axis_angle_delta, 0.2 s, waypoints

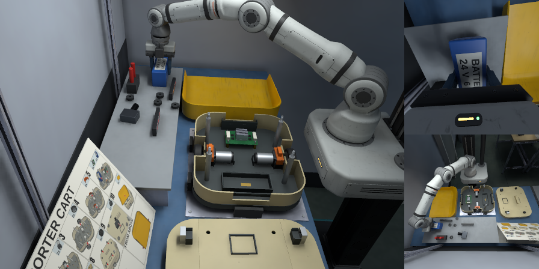R 715 -339 122, 0 1 -100, -100 0 0, 56. Base. Camera 572 857 769, -3 -78 -63, -100 -1 6

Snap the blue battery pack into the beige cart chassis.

position: 0.0 0.0 0.1; gripper: 4.6
base: 0.0 0.0 0.0
